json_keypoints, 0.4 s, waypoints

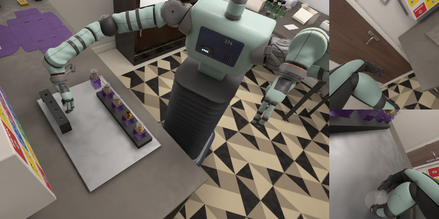R 572 -442 40, 25 -9 -96, 35 94 0, 28, tips 13 17 105, 20 57 106, 6 57 106. L 414 227 354, 0 0 -100, -100 0 0, 81, tips 13 10 103, 18 -89 104, 3 -90 105. Base. Camera 905 119 784, -60 -22 -77, -49 86 14
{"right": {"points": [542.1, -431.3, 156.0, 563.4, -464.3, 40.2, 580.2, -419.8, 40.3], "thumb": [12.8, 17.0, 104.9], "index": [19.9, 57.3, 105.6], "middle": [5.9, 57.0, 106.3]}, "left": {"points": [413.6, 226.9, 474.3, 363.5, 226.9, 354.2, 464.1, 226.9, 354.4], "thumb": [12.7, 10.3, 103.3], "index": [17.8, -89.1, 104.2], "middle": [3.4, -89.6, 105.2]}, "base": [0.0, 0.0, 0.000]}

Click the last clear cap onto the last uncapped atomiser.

{"right": {"points": [542.3, -431.0, 157.9, 566.6, -456.0, 42.1, 577.4, -427.4, 42.2], "thumb": [13.8, 32.5, 101.5], "index": [18.9, 51.9, 103.7], "middle": [4.7, 49.9, 103.0]}, "left": {"points": [413.6, 226.8, 474.3, 363.5, 226.8, 354.2, 464.1, 226.7, 354.4]}, "base": [0.2, 0.1, 0.000]}
